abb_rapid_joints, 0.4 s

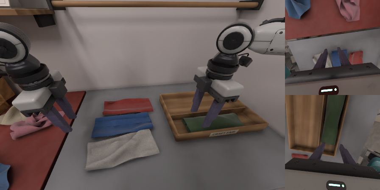R joints 124 44 -113 104 113 -86 -46, 441 -211 102, 0 -1 -100, -98 -18 0, 63. L joints 107 60 -89 117 101 -96 -23, 411 251 105, 9 -2 -100, 98 16 9, 43. Torso joints 209. Base. Camera 157 0 412, 80 0 -60, 0 -100 0
T_ROB_R: MoveAbsJ [123.5,43.7,-113.4,104.2,112.8,-85.7,-45.9], vmax, fine, tool0;
T_ROB_R: g_MoveTo 62.9;
T_ROB_L: MoveAbsJ [107.1,59.5,-88.9,116.8,101.0,-96.2,-22.9], vmax, fine, tool0;
T_ROB_L: g_MoveTo 42.6;
Set_torso [208.7];
Set_base [0.0,0.0,0.0];

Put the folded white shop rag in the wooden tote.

T_ROB_R: MoveAbsJ [123.7,37.8,-112.4,107.0,115.1,-83.0,-39.3], vmax, fine, tool0;
T_ROB_R: g_MoveTo 56.9;
T_ROB_L: MoveAbsJ [106.7,56.3,-88.8,120.6,103.0,-96.1,-14.4], vmax, fine, tool0;
Set_torso [207.8];
